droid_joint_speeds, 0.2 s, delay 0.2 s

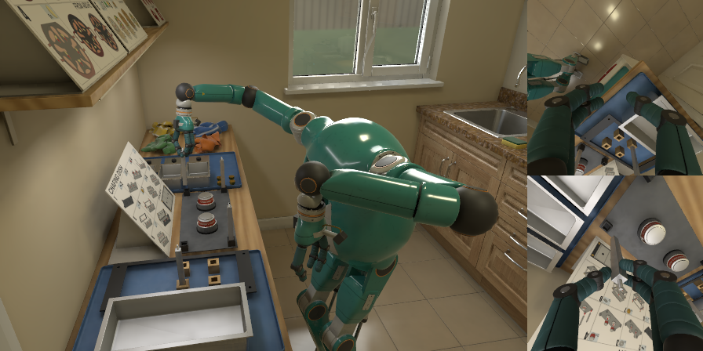R joints 72 96 -47 91 -76 89 77, 470 -455 214, 18 11 -98, -51 86 1, 9, tips 0 -13 144, 12 14 146, -12 13 146. L joints 82 99 -54 122 -71 94 73, 357 347 199, 0 1 -100, 89 47 0, 31, tips 0 25 145, 12 -24 147, -12 -24 147. Torso joints 471. Base. Camera 724 942 775, -36 -83 -43, -92 40 -1

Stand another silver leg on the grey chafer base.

[-0.16, 0.05, -0.05, 0.02, 0.02, -0.19, -0.08, 1.00, 0.000, 0.000, 0.000, 0.000, 0.000, 0.000, 0.000, 0.000, 0.000, 0.00, 0.00, 0.00, 0.00, 0.00, 0.00, 0.00, 0.75, 0.000, 0.000, 0.000, 0.000, 0.000, 0.000, 0.000, 0.000, 0.000, 0.000, 0.000, 0.000, 0.00]
